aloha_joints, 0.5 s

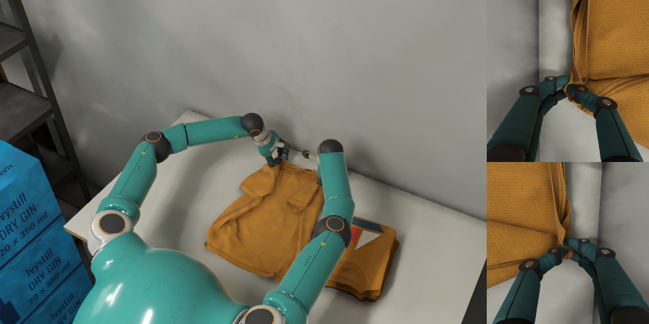R joints 115 25 -70 38 83 -63 28, 762 9 34, 39 26 -89, 90 12 43, 0, tips 0 -7 146, 12 5 147, -12 7 148. L joints 110 54 -76 68 -99 61 -134, 748 169 34, 45 -15 -88, -89 -11 -44, 0, tips 0 7 146, 12 -7 147, -12 -5 147. Torso joints 353. Camera -362 -589 1327, 55 46 -70, 60 -80 -5
[1.925, 0.934, -1.322, 1.179, -1.725, 1.058, -2.340, 0.00, 0.000, 0.007, 0.146, 0.012, -0.007, 0.147, -0.012, -0.005, 0.147, 2.012, 0.443, -1.220, 0.664, 1.449, -1.099, 0.482, 0.00, 0.000, -0.007, 0.146, 0.012, 0.005, 0.147, -0.012, 0.007, 0.148, 0.353]

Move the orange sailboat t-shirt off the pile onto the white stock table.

[1.919, 0.919, -1.323, 1.149, -1.725, 1.047, -2.356, 0.00, 0.000, -0.023, 0.126, 0.012, 0.019, 0.133, -0.012, 0.018, 0.133, 2.011, 0.413, -1.214, 0.602, 1.451, -1.087, 0.448, 0.00, 0.000, 0.025, 0.125, 0.012, -0.019, 0.133, -0.012, -0.019, 0.133, 0.353]
